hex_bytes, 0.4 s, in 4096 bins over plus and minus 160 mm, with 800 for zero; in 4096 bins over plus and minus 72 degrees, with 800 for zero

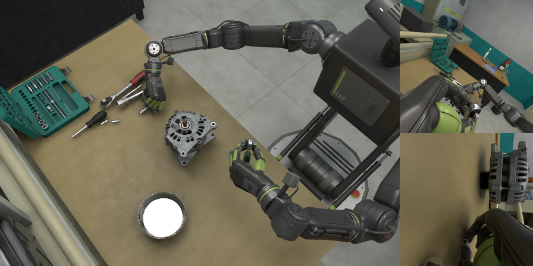R -207 1215 754, -55 71 -44, 63 1 -78, 0, tips 17 35 106, 18 57 108, 7 44 64, -10 41 57, -22 41 52. L 117 866 425, 16 35 92, 98 1 -18, 7, tips 14 -35 124, 24 -58 125, 6 -57 125, -10 -43 56, -22 -42 51. Camera 1968, -1 88 47, 100 1 0

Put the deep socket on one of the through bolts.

779800775800800800FFC8087DF81280082181380080A8077FA8117F67FA8078058008007FF800800800FFF800800800800800800800800800800800800800800800
